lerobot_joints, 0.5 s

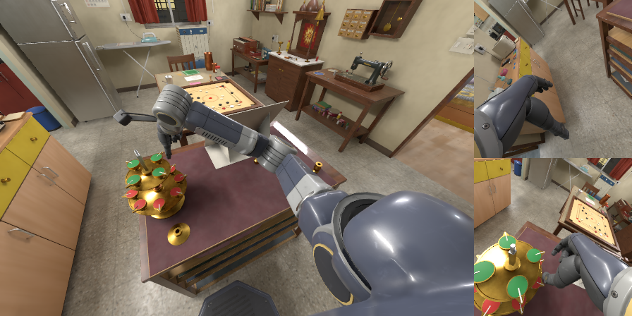R joints 11 77 -57 85 43 -93 60, 573 15 1082, 1 20 -98, 100 0 1, 27, tips 15 17 124, 15 76 125, 7 44 74, -10 40 66, -22 39 59. L joints 88 60 -52 84 63 -83 -18, 429 557 983, 0 0 -100, -100 -9 0, 96, tips 15 12 123, 21 -106 124, 4 -106 125, -13 -107 122, -28 -104 102. Torso joints 581. Base. Head -25 45. Camera 107 -31 1445, 64 -30 -71, -42 -91 0
{"right_j1.pos": 11.1, "right_j2.pos": 76.9, "right_j3.pos": -56.6, "right_j4.pos": 84.6, "right_j5.pos": 42.6, "right_j6.pos": -92.6, "right_j7.pos": 59.9, "right_grip.pos": 29, "right_thumb_x.pos": 15.1, "right_thumb_y.pos": 17.1, "right_thumb_z.pos": 124.2, "right_index_x.pos": 14.9, "right_index_y.pos": 75.5, "right_index_z.pos": 125.2, "right_middle_x.pos": 6.6, "right_middle_y.pos": 43.5, "right_middle_z.pos": 73.7, "right_ring_x.pos": -10.0, "right_ring_y.pos": 40.3, "right_ring_z.pos": 65.8, "right_little_x.pos": -21.6, "right_little_y.pos": 39.4, "right_little_z.pos": 59.2, "left_j1.pos": 88.4, "left_j2.pos": 59.7, "left_j3.pos": -52.3, "left_j4.pos": 83.7, "left_j5.pos": 63.1, "left_j6.pos": -82.8, "left_j7.pos": -18.0, "left_grip.pos": 100, "left_thumb_x.pos": 15.1, "left_thumb_y.pos": 12.0, "left_thumb_z.pos": 123.1, "left_index_x.pos": 21.1, "left_index_y.pos": -105.7, "left_index_z.pos": 124.2, "left_middle_x.pos": 4.0, "left_middle_y.pos": -106.2, "left_middle_z.pos": 125.3, "left_ring_x.pos": -12.5, "left_ring_y.pos": -106.9, "left_ring_z.pos": 121.5, "left_little_x.pos": -28.1, "left_little_y.pos": -104.4, "left_little_z.pos": 102.2, "t1.pos": 580.9, "forward.pos": 0.0, "left.pos": 0.0, "turn_left.pos": 0.0, "pan.pos": -24.9, "tilt.pos": 44.9}

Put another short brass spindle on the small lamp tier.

{"right_j1.pos": 32.9, "right_j2.pos": 64.9, "right_j3.pos": -54.6, "right_j4.pos": 101.7, "right_j5.pos": 44.9, "right_j6.pos": -92.1, "right_j7.pos": 54.7, "right_grip.pos": 27, "right_thumb_x.pos": 15.1, "right_thumb_y.pos": 18.6, "right_thumb_z.pos": 124.3, "right_index_x.pos": 14.9, "right_index_y.pos": 76.4, "right_index_z.pos": 125.5, "right_middle_x.pos": 6.6, "right_middle_y.pos": 43.5, "right_middle_z.pos": 74.7, "right_ring_x.pos": -9.9, "right_ring_y.pos": 40.2, "right_ring_z.pos": 65.9, "right_little_x.pos": -20.6, "right_little_y.pos": 39.4, "right_little_z.pos": 59.2, "left_j1.pos": 88.3, "left_j2.pos": 59.8, "left_j3.pos": -52.2, "left_j4.pos": 83.6, "left_j5.pos": 63.1, "left_j6.pos": -82.8, "left_j7.pos": -18.1, "left_grip.pos": 100, "left_thumb_x.pos": 15.1, "left_thumb_y.pos": 12.0, "left_thumb_z.pos": 123.1, "left_index_x.pos": 21.1, "left_index_y.pos": -105.7, "left_index_z.pos": 124.2, "left_middle_x.pos": 4.0, "left_middle_y.pos": -106.2, "left_middle_z.pos": 125.3, "left_ring_x.pos": -12.5, "left_ring_y.pos": -106.9, "left_ring_z.pos": 121.5, "left_little_x.pos": -28.1, "left_little_y.pos": -104.4, "left_little_z.pos": 102.2, "t1.pos": 580.6, "forward.pos": 0.0, "left.pos": 0.1, "turn_left.pos": 0.0, "pan.pos": -24.9, "tilt.pos": 44.9}
